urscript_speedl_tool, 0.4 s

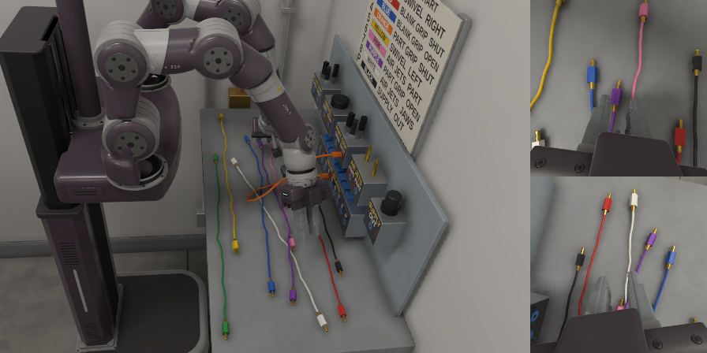R 172 772 706, 21 89 -41, -85 -4 -53, 24. L 73 836 1152, -6 81 58, 99 -1 12, 24. Base. Camera 888, 6 65 76, 100 -9 0

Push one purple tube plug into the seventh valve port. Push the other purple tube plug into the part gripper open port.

speedl(in_tool([0.043, 0.085, 0.095, -0.32, 0.23, 0.55]), a=5) # right
rq_move(190) # right
speedl(in_tool([0.000, 0.000, 0.000, 0.00, 0.00, 0.00]), a=5) # left
rq_move(191) # left
set_base([0.000, 0.000, 0.000])
